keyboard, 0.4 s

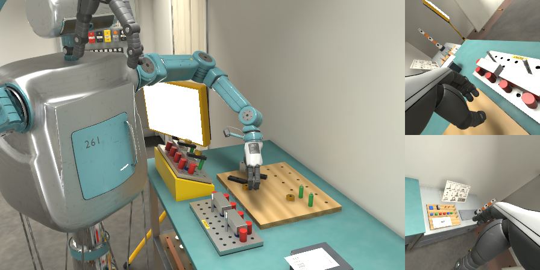R -142 106 597, 0 100 0, 84 0 -54, 96, tips 15 -12 123, 21 106 124, 4 106 125. L 154 656 1215, 0 100 0, -9 0 100, 30, tips 15 -24 124, 24 -69 125, 6 -70 125. Base. Camera 767, -1 37 93, 100 2 0

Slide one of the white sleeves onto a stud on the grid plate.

L> d16 r2 w63 e29
